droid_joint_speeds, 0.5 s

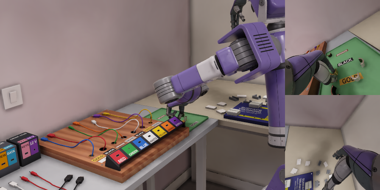R joints 135 27 -96 18 -90 106 -171, 562 -368 437, -44 18 -88, 83 -29 -47, 96, tips 15 -12 123, 21 106 124, 4 106 125, -13 107 122. L joints 75 37 -89 108 16 -94 108, 491 151 26, 12 7 -99, -83 -53 -14, 4, tips 15 -33 125, 16 -61 125, 7 -43 74, -10 -40 66. Torso joints 489. Base. Camera -763 1141 645, 80 -52 -29, -55 -83 -5

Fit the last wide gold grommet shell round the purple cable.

[0.00, 0.00, 0.00, 0.00, 0.00, 0.00, 0.00, 0.00, 0.000, 0.000, 0.000, 0.000, 0.000, 0.000, 0.000, 0.000, 0.000, 0.000, 0.000, 0.000, 0.00, 0.00, 0.00, 0.00, 0.00, 0.00, 0.00, 1.00, 0.000, -0.017, 0.000, 0.003, 0.020, 0.000, 0.000, 0.000, 0.000, 0.000, 0.000, 0.000, 0.000, 0.000, 0.000, 0.000]
